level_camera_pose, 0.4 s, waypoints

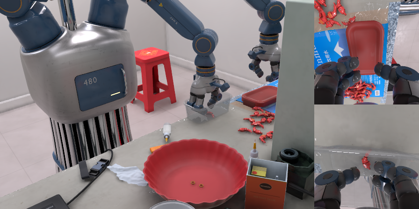R 127 491 981, 0 100 0, -79 0 -61, 22, tips 0 -23 108, 15 22 110, -15 22 109. L 348 430 1072, 0 100 0, -60 1 80, 25, tips 0 25 108, 15 -22 110, -15 -22 110. Camera 519, -3 43 90, 100 7 0
R532623495500600500421500439022t500500500i500500500m500500500 L587607518500600500440501580025t500500500i500500500m500500500

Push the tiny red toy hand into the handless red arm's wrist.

R532624495500600500421500439022 L587607518500600500440501580019t500497500i500503499m500503499
